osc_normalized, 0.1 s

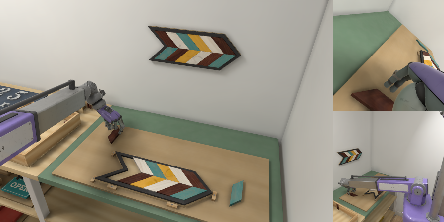R 768 -243 45, 0 0 -100, -32 -95 0, 50, tips 15 15 122, 24 80 123, 6 80 123, -9 32 78, -18 32 70. Base. Camera -228 -493 775, 85 0 -53, 1 -100 2

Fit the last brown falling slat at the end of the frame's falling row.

[-0.004, 0.001, -0.034, 0.000, 0.001, 0.008, 0.13, 0.000, 0.026, 0.000, 0.000, -0.022, 0.000, 0.000, -0.022, 0.000, 0.000, 0.000, 0.000, 0.000, 0.000, 0.000, 0.000, 0.000, 0.000]
